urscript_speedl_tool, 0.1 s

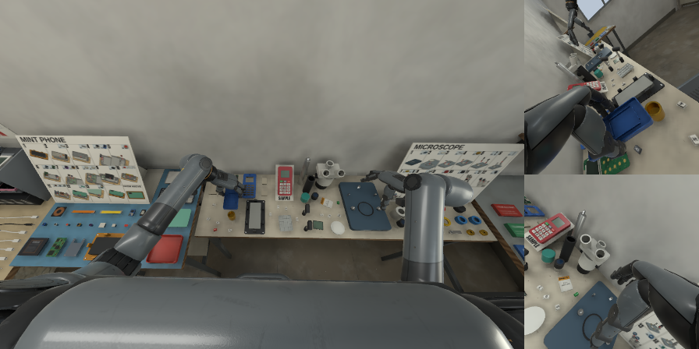R 418 575 311, -1 100 0, -18 0 98, 96, tips 17 -13 122, 29 106 123, 6 107 125, -18 107 121. L -133 675 357, 3 100 1, -100 3 -1, 57, tips 17 -10 124, 27 -83 125, 6 -83 125, -13 -42 57. Base. Camera 757, 0 83 56, 100 0 0

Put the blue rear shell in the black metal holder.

speedl(in_tool([0.000, 0.000, 0.000, 0.00, 0.00, 0.00]), a=5) # right
rq_move(0) # right
set_thumb([0.000, 0.000, 0.000]) # right
set_index([0.000, 0.000, 0.000]) # right
set_middle([0.000, 0.000, 0.000]) # right
set_ring([0.000, 0.000, 0.000]) # right
speedl(in_tool([0.123, -0.165, 0.011, -0.02, -0.01, 0.04]), a=5) # left
rq_move(142) # left
set_thumb([0.000, 0.000, 0.000]) # left
set_index([0.000, 0.000, 0.000]) # left
set_middle([0.000, 0.000, 0.000]) # left
set_ring([0.000, 0.000, 0.000]) # left
set_base([0.000, 0.000, 0.00])
